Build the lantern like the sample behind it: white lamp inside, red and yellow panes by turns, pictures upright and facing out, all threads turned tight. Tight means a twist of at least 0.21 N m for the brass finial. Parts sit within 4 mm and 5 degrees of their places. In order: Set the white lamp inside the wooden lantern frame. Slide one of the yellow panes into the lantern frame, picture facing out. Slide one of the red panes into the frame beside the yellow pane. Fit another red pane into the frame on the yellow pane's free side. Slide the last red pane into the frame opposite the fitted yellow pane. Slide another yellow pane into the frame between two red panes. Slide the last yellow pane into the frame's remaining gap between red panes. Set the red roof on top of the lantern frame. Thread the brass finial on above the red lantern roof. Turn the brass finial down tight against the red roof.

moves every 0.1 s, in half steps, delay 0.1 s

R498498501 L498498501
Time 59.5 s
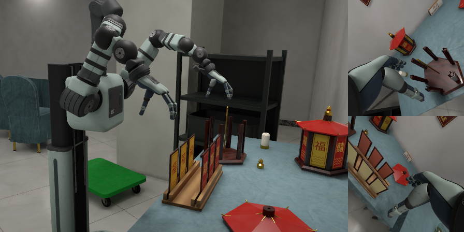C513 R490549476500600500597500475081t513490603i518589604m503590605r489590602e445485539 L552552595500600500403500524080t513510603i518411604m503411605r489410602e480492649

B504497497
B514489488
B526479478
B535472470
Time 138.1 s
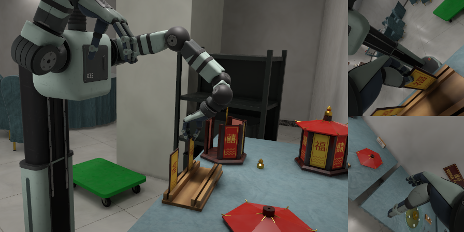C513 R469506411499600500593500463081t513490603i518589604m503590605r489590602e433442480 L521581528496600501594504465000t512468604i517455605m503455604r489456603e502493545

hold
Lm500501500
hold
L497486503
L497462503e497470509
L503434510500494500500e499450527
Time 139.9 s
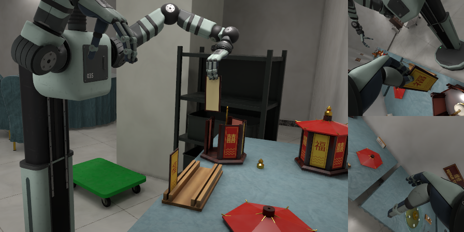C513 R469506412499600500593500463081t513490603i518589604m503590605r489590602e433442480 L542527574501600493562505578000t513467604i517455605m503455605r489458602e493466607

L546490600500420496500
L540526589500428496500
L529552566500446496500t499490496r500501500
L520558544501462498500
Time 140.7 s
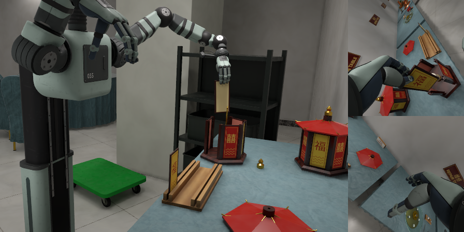C513 R469506411499600500593501463081t513490603i518589604m503590605r489590602e433442480 L555537600509600495494505600000t512467604i517455605m503455605r489458602e485468621

L497502501
L498500499500500500500
hold
hold
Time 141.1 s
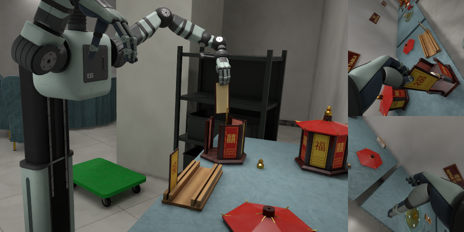C513 R469506412499600500593500463081t513490603i518589604m503590605r489590602e433442480 L555538601509600496493505600000t512467604i517455605m503455605r490458602e485468621

hold
hold
hold
hold
L495496496
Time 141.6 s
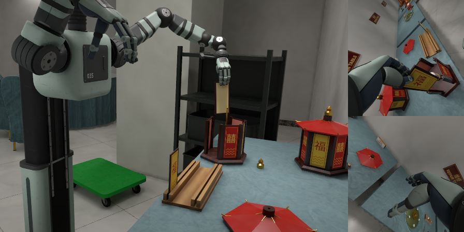C513 R469506412499600500593500463081t513490603i518589604m503590605r489590602e433442480 L555538601509600496493505600000t512467604i517455605m503455605r490458602e485468621

hold
hold
hold
L495502502501508498500
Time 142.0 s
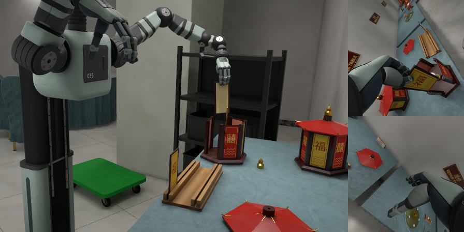C513 R469506412499600500593500463081t513490603i518589604m503590605r489590602e433442480 L555538601509600496493505600000t512467604i517455605m503455605r490458602e485468621

L493506506500514496500
L494512504500510496500
L494514500501504498500
L488510498
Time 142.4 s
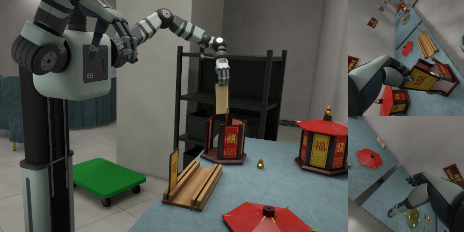C513 R469506412499600500593500463081t513490603i518589604m503590605r489590602e433442480 L555539602511599495500505600000t512467604i517455605m503455605r490458602e486470622

L486504497
L491504497499500502500
L500508500500500504500
L510512502499500508500
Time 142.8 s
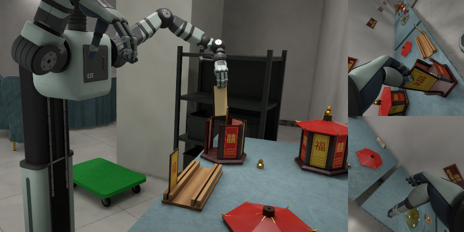C513 R469506412499600500593500463081t513490603i518589604m503590605r489590602e433442480 L553541601510599495500505600000t512467604i517455605m503455605r490458602e486469622

L515510501499500508500
L508506501498500506500
L501502498499500502500
hold
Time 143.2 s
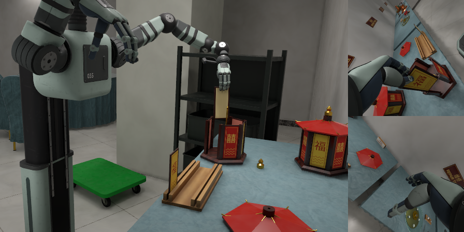C513 R469506412499600500593501463081t513490603i518589604m503590605r489590602e433442480 L556544602505600494500506600000t512467604i517455605m503455605r490458602e490475622

Lt498490497m500501500
hold
hold
hold
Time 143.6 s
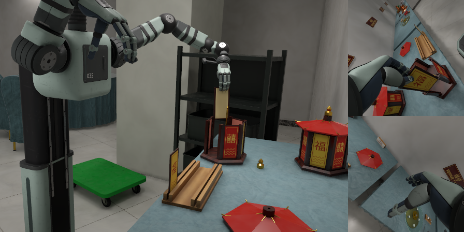C513 R469506412499600500593500463081t513490603i518589604m503590605r489590602e433442480 L556544602504600495500505600000t512468604i517455605m503455605r490458602e490475622

hold
L498520499499500502500
L500546500500500504500
L502566501500500504500
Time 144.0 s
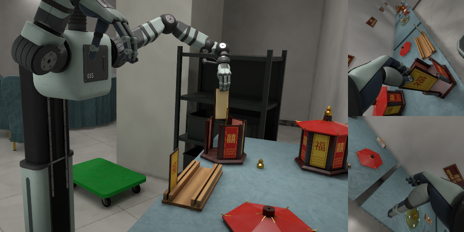C513 R469506412499600500593500463081t513490603i518589604m503590605r489590602e433442480 L556546602504600494500506600000t512467605i517455605m503455605r490458602e490476622

L504578500
L500584500499500502500
L496584499
L496576499
